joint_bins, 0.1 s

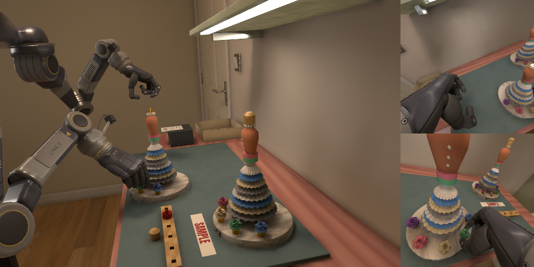R joints 55 20 -117 119 -22 -96 99, 366 -39 897, 19 28 -94, 84 -54 1, 11, tips 15 29 124, 16 63 125, 7 45 63, -10 42 56, -22 42 51. L joints 75 57 -56 125 70 -93 38, 408 235 1102, 0 -34 -94, -100 0 0, 22, tips 17 -21 107, 17 -72 108, 6 -44 74, -10 -40 66, -21 -39 60. Torso joints 630. Base. Camera 422 -805 1245, 16 95 -27, 98 -19 -7

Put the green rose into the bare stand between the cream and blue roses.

128 128 128 128 129 128 127 0 128 126 129 128 131 129 128 128 128 128 129 128 128 128 128 128 128 128 128 128 128 128 58 128 128 128 128 128 128 128 128 128 128 128 128 128 128 128 128 128 128 128
